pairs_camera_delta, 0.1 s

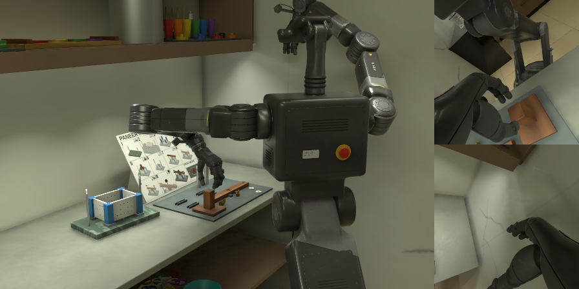R 305 -387 2021, 1 97 24, -18 -23 96, 96, tips 15 -12 123, 21 106 124, 4 106 125, -13 107 122, -28 104 102. L -29 148 1829, 1 97 23, -83 -13 55, 41, tips 15 -19 125, 24 -75 125, 7 -75 125, -10 -41 66, -22 -39 60. Base. Camera 1515, -1 -97 -24

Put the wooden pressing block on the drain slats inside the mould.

R: position x=+0 y=+0 z=-1 rotation rx=+0.1 ry=+0.0 rz=+0.0 | L: position x=+0 y=+3 z=+1 rotation rx=+0.3 ry=-0.1 rz=-0.3 grip=-1 thumb thumb_x=+0 thumb_y=-1 thumb_z=+0 index index_x=+0 index_y=+0 index_z=+0 middle middle_x=+0 middle_y=+0 middle_z=+0 little little_x=+0 little_y=+0 little_z=+0 | base forward=+0 left=+0 turn_left=+0.0
